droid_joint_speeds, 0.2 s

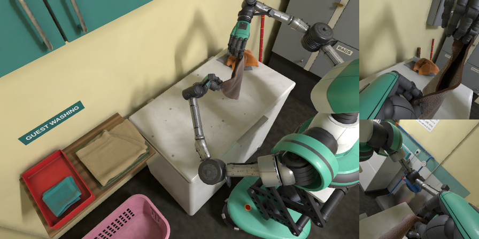R joints 114 22 -90 48 155 -100 -78, 513 -50 1203, -15 28 -95, -46 83 32, 0, tips 15 50 120, 21 59 126, 3 57 125, -13 50 122, -28 52 110. L joints 62 41 -42 91 108 -69 16, 507 54 1073, -46 -64 -62, -80 60 -2, 0, tips 17 -48 121, 21 -58 125, 4 -54 123, -12 -52 122, -28 -54 109. Torso joints 260. Base. Camera 69 690 1906, 44 -36 -83, -68 -73 -4

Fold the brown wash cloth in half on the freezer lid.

[-0.22, 0.31, 0.32, 0.37, -0.20, 0.36, 0.29, 1.00, 0.000, 0.000, 0.000, 0.000, 0.000, 0.000, 0.000, 0.000, 0.000, 0.000, 0.000, 0.000, 0.000, 0.000, 0.000, 0.11, 0.22, -0.04, 0.30, -0.33, 0.15, 0.33, 1.00, 0.000, 0.000, 0.000, 0.000, 0.000, 0.000, 0.000, 0.000, 0.000, 0.000, 0.000, 0.000, 0.000, 0.000, 0.000, 0.000, 0.000, 0.000, 0.00]
